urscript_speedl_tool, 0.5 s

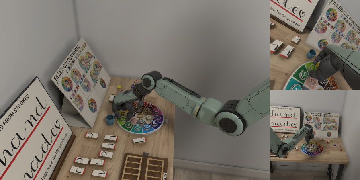R -40 781 856, 0 100 0, -92 0 38, 12, tips 20 34 149, 21 77 149, 8 54 76, -13 52 68. Base. Camera 815, 1 59 81, 100 -2 0

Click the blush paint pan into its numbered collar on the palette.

speedl(in_tool([0.078, -0.048, -0.131, -0.01, 0.00, -0.13]), a=5)
rq_move(207)
set_thumb([0.000, -0.011, -0.002])
set_index([-0.004, 0.017, 0.002])
set_middle([0.000, -0.001, 0.020])
set_ring([0.000, -0.007, 0.020])
set_base([0.000, 0.000, 0.000])
